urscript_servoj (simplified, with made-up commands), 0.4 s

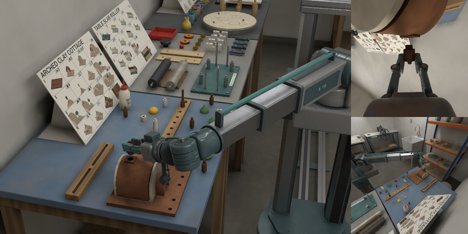R joints 30 90 159 159 -72 -89 -91, 620 -581 165, -46 -83 -31, 88 -48 0, 25. Torso joints 592. Base. Camera 1691 -149 942, -83 -23 -51, -27 96 0
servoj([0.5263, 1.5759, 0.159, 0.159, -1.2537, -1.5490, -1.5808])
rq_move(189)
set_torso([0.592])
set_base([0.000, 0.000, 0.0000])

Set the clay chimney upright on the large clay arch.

servoj([0.5251, 1.5709, 0.160, 0.160, -1.2588, -1.5487, -1.5786])
rq_move(255)
